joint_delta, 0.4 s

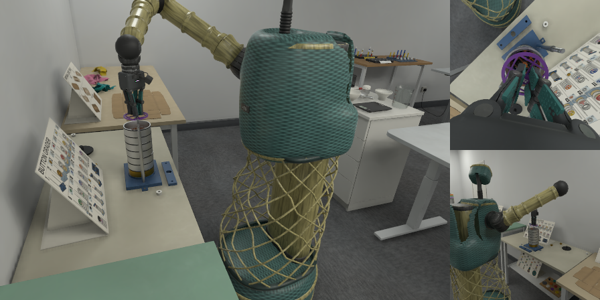R joints 132 43 53 123 114 71 -52, 598 -154 293, -1 1 -100, 89 45 0, 11. Torso joints 631. Base. Camera 812 995 698, -42 -79 -45, -89 45 4

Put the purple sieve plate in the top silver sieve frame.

R494499495503492493503489 B500500500
